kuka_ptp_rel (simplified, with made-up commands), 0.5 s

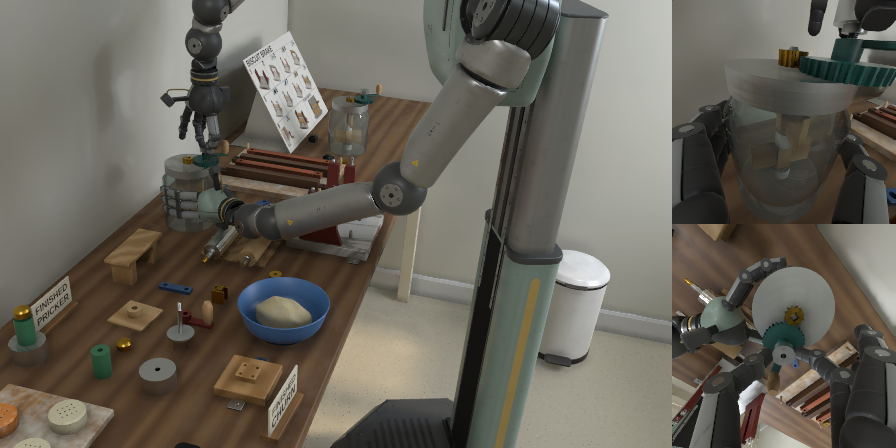R joints 102 23 -126 85 -60 13 -146, 591 -178 196, 1 -1 -100, 46 -89 1, 21, tips 0 -21 144, 23 83 142, 0 18 146, -23 88 141. L joints 20 -5 -30 49 -24 17 87, 627 -166 86, 61 -79 -9, -79 -61 1, 114, tips 0 67 146, 23 -64 147, 0 -64 147, -23 -64 147. Torso joints 926. Base. Camera 475 1311 792, -11 -88 -47, -99 10 6

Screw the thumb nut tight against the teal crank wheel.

R: PTP_REL {A1 -5.42, A2 2.10, A3 9.05, A4 -2.08, A5 -7.13, A6 -4.73, A7 51.83}
R: GRIP(5.4)
R: SET_thumb({thumb_x 0.0, thumb_y 8.3, thumb_z -4.5})
R: SET_index({index_x 0.0, index_y -2.1, index_z 0.7})
R: SET_middle({middle_x 0.0, middle_y -12.1, middle_z -6.9})
R: SET_ring({ring_x 0.0, ring_y -0.5, ring_z -0.2})
L: PTP_REL {A1 0.24, A2 -0.10, A3 -0.08, A4 -0.72, A5 0.03, A6 0.46, A7 -0.10}
L: GRIP(99.3)
SET_torso({t1 1.9})
